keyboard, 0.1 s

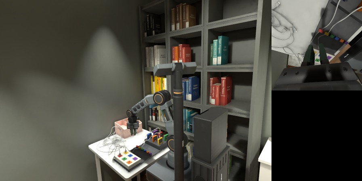R -57 600 1242, 1 100 2, 97 0 -23, 17. Base. Camera 762, -1 18 98, 100 6 0

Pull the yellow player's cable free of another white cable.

> a15 w1 q10
